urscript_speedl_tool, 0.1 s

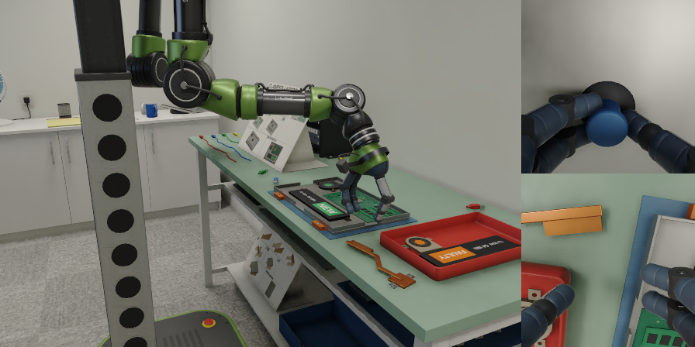R 227 356 866, 0 100 0, -60 0 80, 50, tips 0 -34 146, 12 33 146, -12 33 147. L -247 209 1637, 0 100 0, -46 0 89, 11, tips 0 16 144, 12 -13 145, -12 -12 145. Base. Camera 423, 0 30 96, 100 1 0

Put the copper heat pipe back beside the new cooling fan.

speedl(in_tool([0.001, -0.004, 0.002, 0.00, 0.00, 0.00]), a=5) # right
rq_move(154) # right
set_thumb([0.000, 0.000, 0.000]) # right
set_index([0.000, 0.000, 0.000]) # right
set_middle([0.000, 0.000, 0.000]) # right
speedl(in_tool([0.000, -0.005, -0.002, 0.00, 0.00, 0.00]), a=5) # left
rq_move(255) # left
set_thumb([0.000, 0.000, 0.000]) # left
set_index([0.000, 0.000, 0.000]) # left
set_middle([0.000, 0.000, 0.000]) # left
set_base([-0.070, -0.279, 0.00])
